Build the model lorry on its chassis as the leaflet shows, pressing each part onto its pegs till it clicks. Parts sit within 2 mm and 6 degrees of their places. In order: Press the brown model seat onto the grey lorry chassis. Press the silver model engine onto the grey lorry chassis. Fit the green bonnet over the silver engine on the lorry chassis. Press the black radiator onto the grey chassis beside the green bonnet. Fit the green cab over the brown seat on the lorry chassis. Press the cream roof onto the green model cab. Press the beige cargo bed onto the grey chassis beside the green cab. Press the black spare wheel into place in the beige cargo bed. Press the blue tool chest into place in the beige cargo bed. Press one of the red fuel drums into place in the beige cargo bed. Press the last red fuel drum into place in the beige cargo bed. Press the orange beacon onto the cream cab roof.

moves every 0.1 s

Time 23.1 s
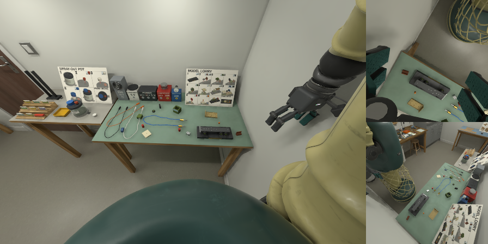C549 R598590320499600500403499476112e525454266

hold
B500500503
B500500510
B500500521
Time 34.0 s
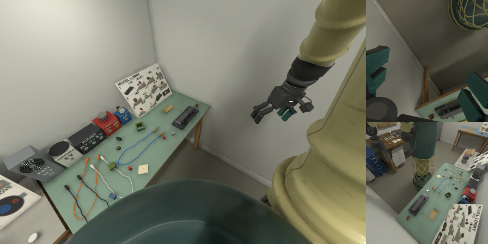C549 R593601338499600503401499488112e533455279

R484524535503509503500e523505526
R481527538504510503500e526506528
R477529540504511504500e528507529
R472530540504512505500e530509531
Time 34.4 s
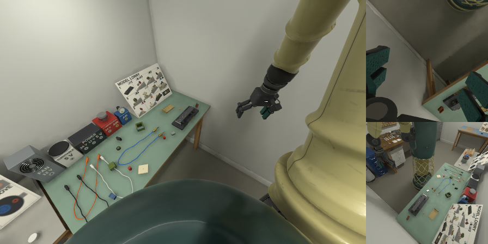C549 R584613355494600507400494504112e542458292

R468531541505513506500e531511531
R464532542505515507500e534514532
R461532541505517509500e537516533
R458530541505518510500e538518533
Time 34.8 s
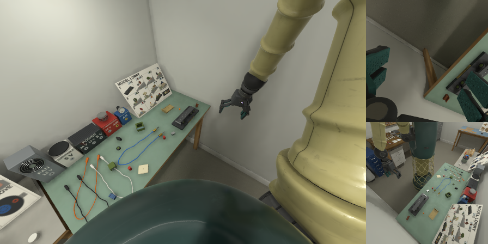C549 R568627373486598515405483527112e554465307

R456529540504520511500e540521532
R454527538503521512500e542524531
R454523536503522513500e544526530
R453519535502524514500e545528529
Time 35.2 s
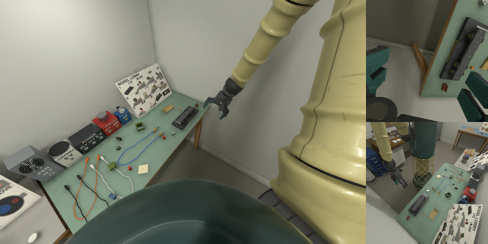C549 R548639389476594524423467555112e567475322

R454516534501525515500
R458512533500526516500
R461508532499527516500
R463505531498527516500
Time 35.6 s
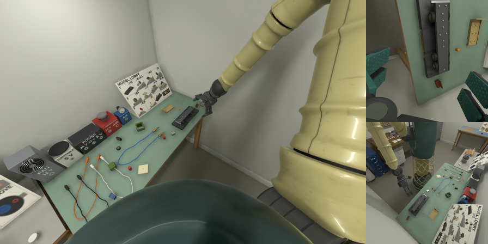C549 R529644404467588533460455580112e581488333

R468501530497527516500e547537518
R475498529496528516500e546537515
R479495529496528516500e545538513
R484494527496526516500e543538510
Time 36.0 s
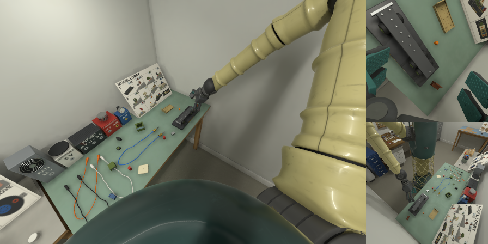C549 R518643417463583542507457590112e596502341

R489493526495526515500e540536508
R493491524494525515500e537535506
R496490522494523514500e533532504
R501491521494522513500e530530502
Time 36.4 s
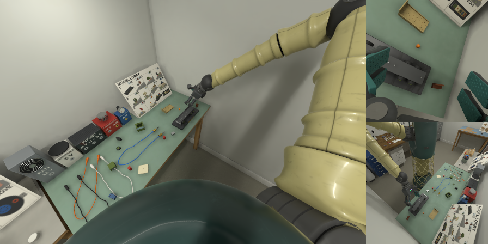C549 R516639427462579548547472584112e610515344

R504492519494521512500e527528501
R505492517494519511500e524525500
R505492514495516510500e519521500
R506493512495515508500e516518499
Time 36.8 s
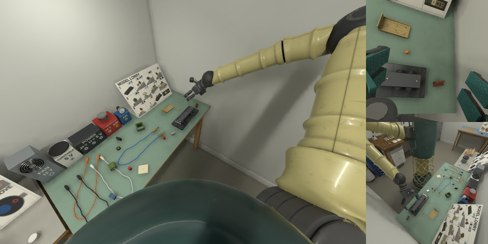C549 R519636434463578551572489569112e619526344

R506494510496513507500e514516499
R506495509497510506500e512513498
R506496507497508505500e510510498
R504497504498506503500e506507499
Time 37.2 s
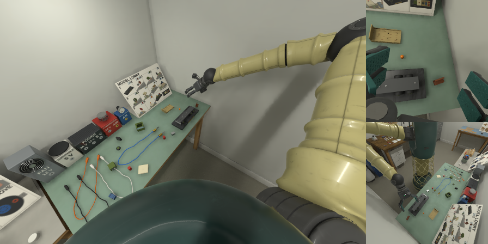C549 R522634438465578552582499558112e624531343

R502498502499503502500
R500499501500501501500
hold
R499500499
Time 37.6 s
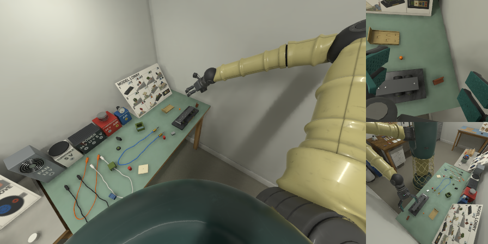C549 R522634438465578552583500556112e625532343

hold
hold
hold
R504507508498495499500e490494504
R508515517497489498460e493506508
